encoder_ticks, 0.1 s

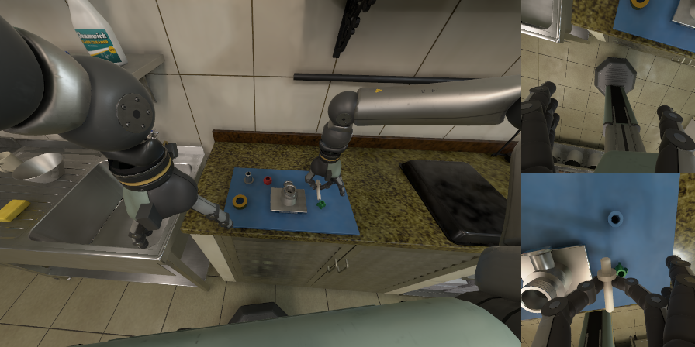R joints 116 43 -122 110 -73 10 -103, 503 -261 106, 1 -5 -100, -23 -97 5, 7, tips 0 -14 144, 23 80 145, 0 10 146, -23 80 145. L joints 148 36 -100 142 -63 47 -66, 292 114 302, 0 0 -100, 0 -100 0, 126, tips 0 76 145, 23 -74 147, 0 -74 147, -23 -74 147. Torso joints 888. Base. Camera 133 -9 610, 67 -7 -74, -10 -99 0
3363,2539,658,3305,1219,2164,874,7,0,-14,144,23,80,145,0,10,146,-23,80,145,3735,2453,905,3666,1329,2585,1296,126,0,76,145,23,-74,147,0,-74,147,-23,-74,147,888,0,0,2048

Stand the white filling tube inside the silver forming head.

3370,2477,636,3155,1198,2388,921,0,0,-5,141,23,80,144,0,-4,139,-23,80,144,3736,2453,904,3663,1327,2586,1293,126,0,76,145,23,-74,147,0,-74,147,-23,-74,147,887,0,0,2048
